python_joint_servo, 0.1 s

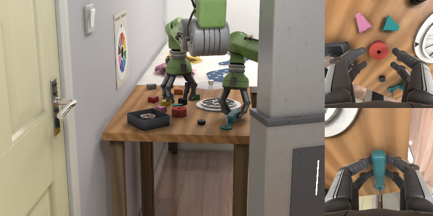R joints -18 3 46 45 55 -127 -172, 481 -27 21, -17 11 -98, -55 -84 0, 20, tips 19 -18 146, 18 19 146, -18 19 145, -18 -18 145. L joints -5 8 65 19 36 -112 145, 580 153 71, 0 0 -100, 22 -97 0, 56, tips 19 36 147, 18 -36 147, -18 -37 147, -18 37 147. Torso joints 747. Base. Camera -1298 652 591, 94 -22 -28, -23 -97 -2
right.servo_j([-0.311, 0.045, 0.808, 0.793, 0.952, -2.219, -3.007])
right.gripper.move(0.020)
right.move_thumb(0.019, -0.018, 0.146)
right.move_index(0.018, 0.019, 0.146)
right.move_middle(-0.018, 0.019, 0.145)
right.move_ring(-0.018, -0.018, 0.145)
left.servo_j([-0.091, 0.132, 1.140, 0.329, 0.636, -1.951, 2.523])
left.gripper.move(0.056)
left.move_thumb(0.019, 0.036, 0.147)
left.move_index(0.018, -0.036, 0.147)
left.move_middle(-0.018, -0.037, 0.147)
left.move_ring(-0.018, 0.037, 0.147)
torso.move(0.747)
base.move(0.000, 0.000, 0.000)

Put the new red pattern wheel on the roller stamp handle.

right.servo_j([-0.311, 0.045, 0.810, 0.792, 0.955, -2.222, -3.005])
right.gripper.move(0.006)
right.move_thumb(0.019, 0.014, 0.129)
right.move_index(0.019, -0.027, 0.117)
right.move_middle(-0.017, -0.028, 0.111)
right.move_ring(-0.017, 0.028, 0.112)
left.servo_j([-0.091, 0.134, 1.129, 0.330, 0.630, -1.939, 2.517])
left.gripper.move(0.057)
left.move_index(0.018, -0.035, 0.147)
left.move_middle(-0.018, -0.036, 0.147)
left.move_ring(-0.018, 0.036, 0.147)
